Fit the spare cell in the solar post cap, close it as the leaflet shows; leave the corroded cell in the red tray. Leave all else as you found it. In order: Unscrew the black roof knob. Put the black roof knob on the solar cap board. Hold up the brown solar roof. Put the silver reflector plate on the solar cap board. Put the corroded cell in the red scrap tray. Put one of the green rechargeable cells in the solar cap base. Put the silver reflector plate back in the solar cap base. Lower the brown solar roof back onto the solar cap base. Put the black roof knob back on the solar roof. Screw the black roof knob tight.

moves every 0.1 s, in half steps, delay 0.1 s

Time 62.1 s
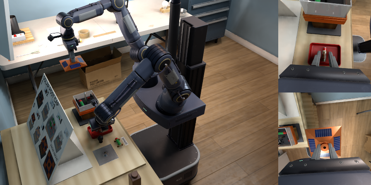C539 R407691560500600500453500588026e466630611 L450735473476587544588500547026e519637476

L532436477
L557458456
L575490441
L581508435502502499500
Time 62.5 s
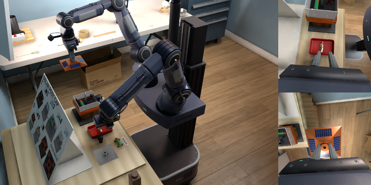C539 R407691560500600500453500588026e466630611 L461725464476587543588501547026e530633476

L575512441
L557510456
L539506472
L519502487
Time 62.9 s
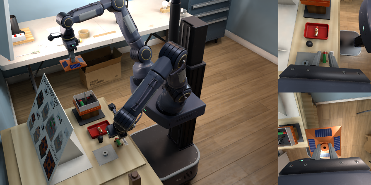C539 R407691560500600500453500588026e466630611 L473727454477587544588500547026e534633474

hold
hold
hold
hold
L501518497
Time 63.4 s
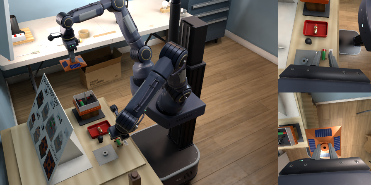C539 R407691560500600500453500588026e466630611 L474728453477587544589500547026e534633473

L501536497
L499542498500498500500
L500536500
L503526501
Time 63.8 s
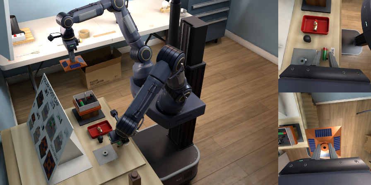C539 R407691560500600500453500588026e466630611 L474735452477587544588500547026e531635471

L503512501500500500493
L503504501
L501500502
L501500502
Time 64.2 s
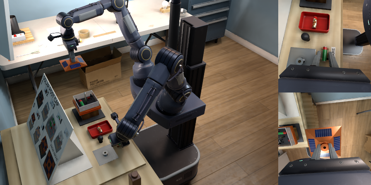C539 R407691560500600500453500588026e466630611 L474738453477587544588500547026e530637470

hold
L502498499498500501493
hold
L501498502501500502495
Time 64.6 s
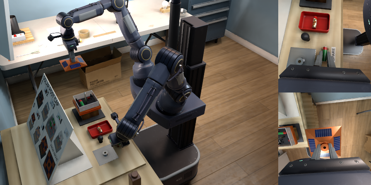C539 R407691560500600500453500588026e466630611 L474738452477587544588500547014e530637470

hold
L501498502500500500495
hold
hold
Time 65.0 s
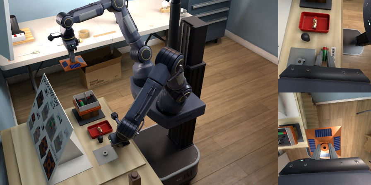C539 R407691560500600500453500588026e466630611 L474738453476587544588500547013e530637470

L502480499
L501458502
L489436516
L475424532
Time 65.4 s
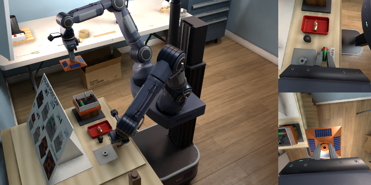C539 R407691560500600500453500588026e466630611 L474732453476587544588500547013e532635471

L458426552
L444436567
L436442574
L439448577
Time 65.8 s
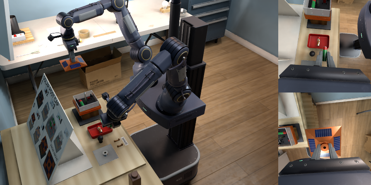C539 R407691560500600500453500588026e466630611 L463717465476587544588500547013e535631478

L439456584
L441464587
L444478591
L445486594
